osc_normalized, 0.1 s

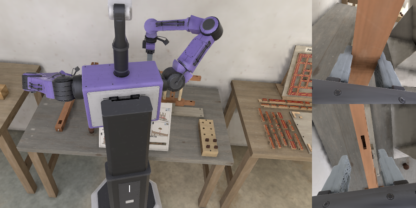R 393 -205 425, 0 0 -100, -97 26 0, 50. L 481 127 185, -24 -94 -24, -97 24 1, 40. Base. Camera -830 92 1276, 69 -20 -69, -22 -97 7

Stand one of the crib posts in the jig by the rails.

[0.000, 0.000, 0.000, 0.000, 0.000, 0.000, -0.07, -0.010, -0.041, -0.002, 0.000, 0.000, 0.000, 1.00, 0.000, 0.000, 0.000]
